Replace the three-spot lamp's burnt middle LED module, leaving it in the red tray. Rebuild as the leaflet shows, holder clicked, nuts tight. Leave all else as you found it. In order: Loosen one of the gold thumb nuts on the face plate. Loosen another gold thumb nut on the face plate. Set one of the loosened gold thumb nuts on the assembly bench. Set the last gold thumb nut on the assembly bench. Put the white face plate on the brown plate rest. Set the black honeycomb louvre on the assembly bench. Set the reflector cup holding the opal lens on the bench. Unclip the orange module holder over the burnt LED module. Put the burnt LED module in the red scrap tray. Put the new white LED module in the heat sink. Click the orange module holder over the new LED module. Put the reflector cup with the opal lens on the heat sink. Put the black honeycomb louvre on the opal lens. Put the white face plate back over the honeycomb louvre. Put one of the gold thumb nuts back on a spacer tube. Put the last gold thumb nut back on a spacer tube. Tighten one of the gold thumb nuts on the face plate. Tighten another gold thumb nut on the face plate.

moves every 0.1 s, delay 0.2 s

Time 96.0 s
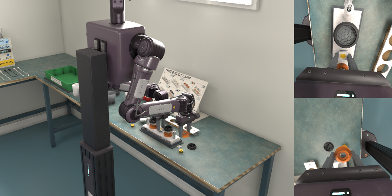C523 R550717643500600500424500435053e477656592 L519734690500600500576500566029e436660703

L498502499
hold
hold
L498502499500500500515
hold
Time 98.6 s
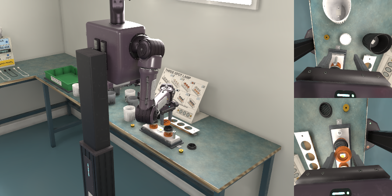C523 R526718679500600500424500435053e496660595 L496718727500600500576500565071e427660685

R490512512 L495525508
R496510504 L498528502
R499504500 L499524499
L499515498
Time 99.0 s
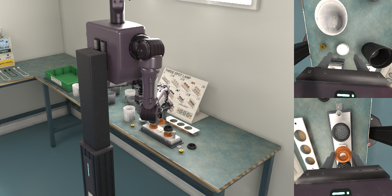C523 R518723690500600500424500435053e500661602 L491728736500600500576500565071e421660696

L500506498
hold
hold
hold
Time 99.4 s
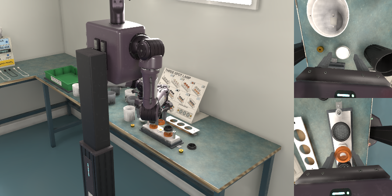C523 R518723690500600500424500435053e501661602 L491734736500600500576500566071e417659703

hold
hold
R500500498 L500499498
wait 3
R500508499 L499508499
R500517499 L499516499
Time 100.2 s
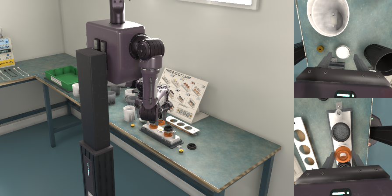C523 R519723690500600500424500435053e501661602 L491734736500600500576500566071e417659703

R500522499 L498518500500501500500
R501523499 L499515499500501500476
R501517499 L500509499
R500511498
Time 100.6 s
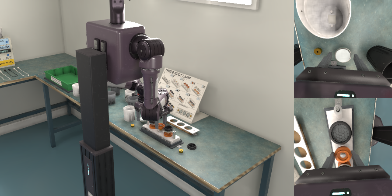C523 R519731690500600500424500435053e502661603 L491741736500600500576501565071e416658707

R499508498
R499507499
R500507499
R500509499
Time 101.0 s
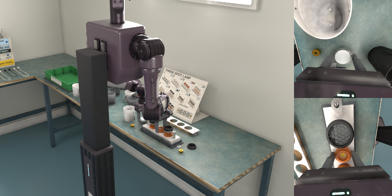C523 R519736690500600500424500435053e504661603 L491742736500600500576500565055e416658708

R500510499
L501499500
R500506499 L500493500
R500503499 L500485500
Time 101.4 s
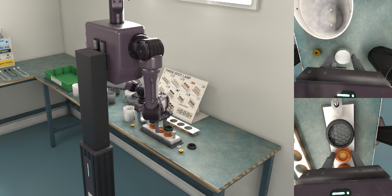C523 R519736690500600500424500435053e504661604 L491742736500600500576500565055e416658709

R500500499 L500474499
R500497499 L500468499
L499472499
L499480498
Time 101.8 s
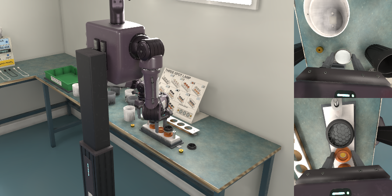C523 R519736690500600500424500435053e504661603 L491734736500600500576500565055e416659705

L500489498
L500496499
hold
hold
